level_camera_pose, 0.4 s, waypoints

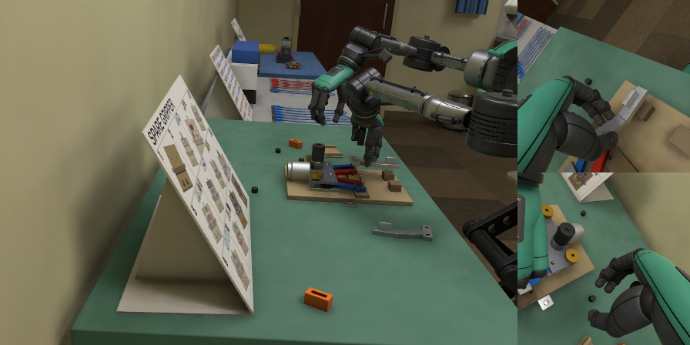R 197 318 1292, 0 100 1, -87 1 -50, 31, tips 15 24 125, 24 70 126, 6 70 125, -10 40 66, -22 39 60. L 290 389 1188, -1 100 0, -40 -1 -92, 13, tips 16 -31 124, 24 -60 125, 6 -59 125, -10 -43 56, -22 -42 51. Base. Camera 446, 2 35 94, 100 -5 0
R549580573500600501413501450031t500500500i500500500m500500500r500500500l500500500 L573597547499600500460499408013t500500500i500500500m500500500r500500500l500500500 B500500500

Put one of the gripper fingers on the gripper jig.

Ri501500500m500501500r500500499l501500500 L572601547499600500460499408000t501488497i499506498m500506497r500501500
